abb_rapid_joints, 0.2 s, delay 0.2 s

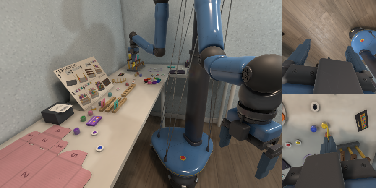R joints 65 -2 120 0 -112 -113, 229 -525 166, 5 -9 -99, 74 -66 9, 1. L joints 64 27 77 0 -104 -64, 307 677 146, 0 0 -100, 0 -100 0, 94. Torso joints 773. Base. Camera 626 856 473, -28 -86 -43, -94 34 -7
T_ROB_R: MoveAbsJ [64.6,-2.2,120.0,0.3,-112.1,-112.7], vmax, fine, tool0;
T_ROB_R: g_MoveTo 0.5;
T_ROB_L: MoveAbsJ [63.8,26.9,76.9,0.0,-103.8,-63.8], vmax, fine, tool0;
T_ROB_L: g_MoveTo 94.0;
Set_torso [772.9];
Set_base [0.0,0.0,0.0];

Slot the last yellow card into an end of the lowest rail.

T_ROB_R: MoveAbsJ [76.6,7.9,108.1,0.2,-111.4,-124.0], vmax, fine, tool0;
T_ROB_R: g_MoveTo 0.1;
T_ROB_L: MoveAbsJ [63.8,26.8,77.0,0.0,-103.8,-63.8], vmax, fine, tool0;
Set_base [-0.1,-0.1,0.0];
